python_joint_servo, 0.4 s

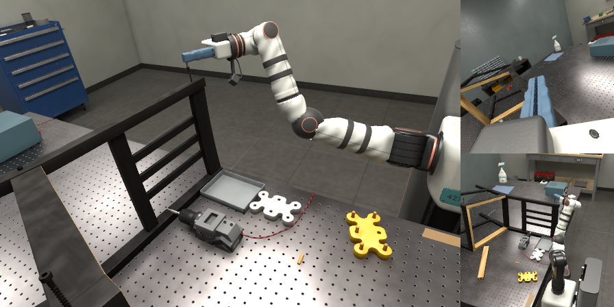R joints 116 66 61 26 -85 -21, 254 -709 393, 82 -58 -1, -57 -81 -14, 3. Torso joints 515. Camera 876 -182 627, -68 -47 -56, -51 86 -10
arm.servo_j([2.018, 1.159, 1.070, 0.459, -1.490, -0.365])
arm.gripper.move(0.003)
torso.move(0.515)

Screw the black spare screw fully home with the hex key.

arm.servo_j([1.944, 1.189, 1.116, 0.491, -1.473, -0.312])
arm.gripper.move(0.000)
